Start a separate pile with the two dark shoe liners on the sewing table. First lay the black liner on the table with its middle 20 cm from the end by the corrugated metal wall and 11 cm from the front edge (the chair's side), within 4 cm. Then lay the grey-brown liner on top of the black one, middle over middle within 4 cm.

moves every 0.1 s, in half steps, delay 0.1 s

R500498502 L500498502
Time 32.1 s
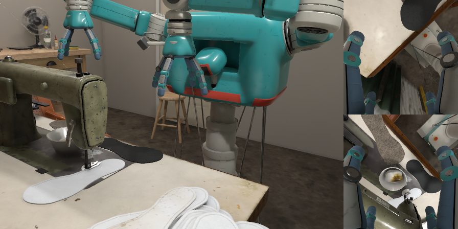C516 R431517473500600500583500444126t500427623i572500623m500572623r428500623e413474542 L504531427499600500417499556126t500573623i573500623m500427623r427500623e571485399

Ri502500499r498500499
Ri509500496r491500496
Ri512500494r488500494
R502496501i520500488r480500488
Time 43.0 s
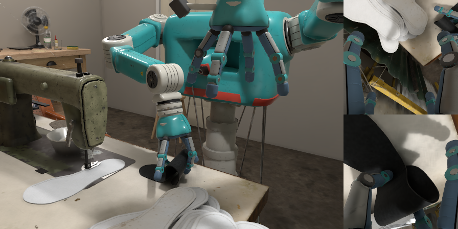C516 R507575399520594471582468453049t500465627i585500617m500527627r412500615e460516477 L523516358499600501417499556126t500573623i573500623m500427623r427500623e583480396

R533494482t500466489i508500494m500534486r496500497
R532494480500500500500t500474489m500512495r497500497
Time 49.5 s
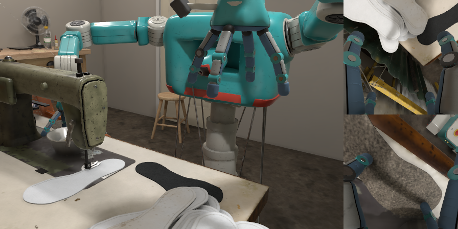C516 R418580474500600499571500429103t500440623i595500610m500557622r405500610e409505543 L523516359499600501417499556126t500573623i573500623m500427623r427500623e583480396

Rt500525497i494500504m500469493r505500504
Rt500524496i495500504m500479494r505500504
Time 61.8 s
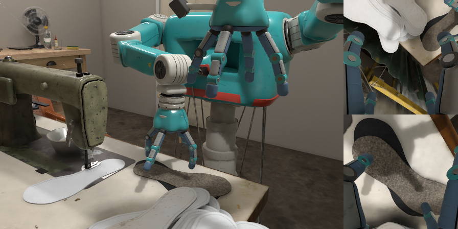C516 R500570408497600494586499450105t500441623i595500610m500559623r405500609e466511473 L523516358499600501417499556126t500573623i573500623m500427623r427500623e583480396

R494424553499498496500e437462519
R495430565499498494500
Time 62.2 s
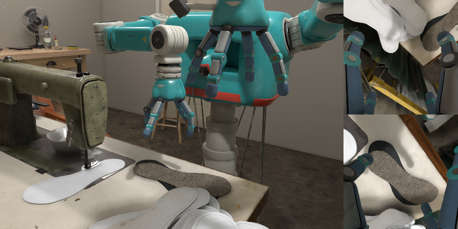C516 R499555419500600493587496451105t500441623i595500610m500559623r405500609e453504478 L523516358499600501417499556126t500573623i573500623m500427623r427500623e583480396

R494442569498498492500
R494448563499498494500
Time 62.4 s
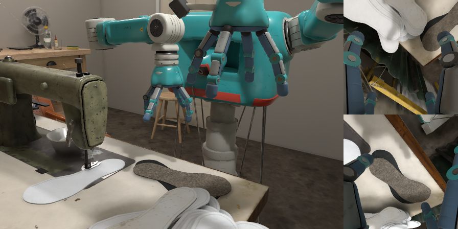C516 R498549427503600492587494452105t500441623i595500610m500559623r405500609e446502481 L523516358499600501417499556126t500573623i573500623m500427623r427500623e583480396

R496456552499498496500
R498468537499498496500
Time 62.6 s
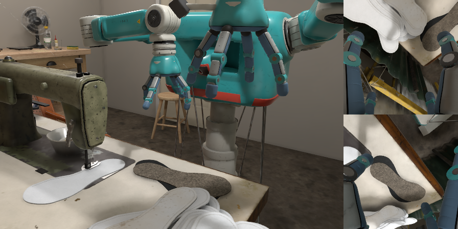C516 R497543433505599491587491452105t500441623i595500610m500559623r405500609e441500485 L523516358499600501417499556126t500573623i573500623m500427623r427500623e583480396

R499482521
hold
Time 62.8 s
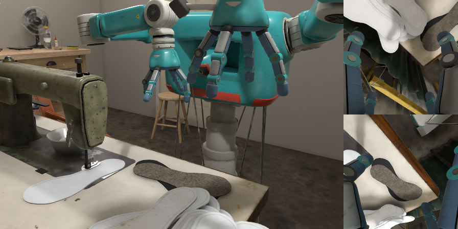C516 R497540437506599490588490453105t500441623i595500610m500559623r405500609e438499487 L523516358499600501417499556126t500573623i573500623m500427623r427500623e583480396

hold
hold
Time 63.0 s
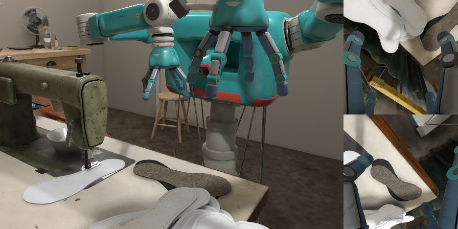C516 R497540437506599490588490453105t500441623i595500610m500559623r405500609e438499487 L523516358499600501417499556126t500573623i573500623m500427623r427500623e583480396

hold
hold
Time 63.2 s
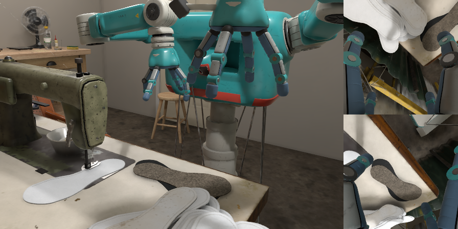C516 R497540437506599491588490453105t500441623i595500610m500559623r405500609e438499487 L523516358499600501417499556126t500573623i573500623m500427623r427500623e583480396

hold
hold
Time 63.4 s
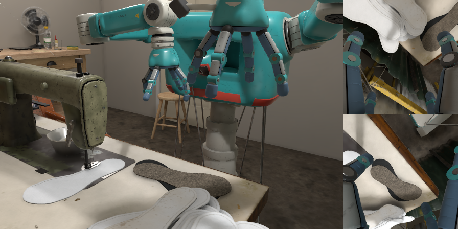C516 R497540437506599491588490453105t500441623i595500610m500559623r405500609e438499487 L523516358499600501417499556126t500573623i573500623m500427623r427500623e583480396

hold
hold
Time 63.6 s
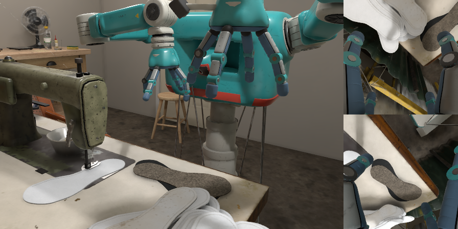C516 R497540437506599491588490453105t500441623i595500610m500559623r405500609e438499487 L523516358499600501417499556126t500573623i573500623m500427623r427500623e583480396

done
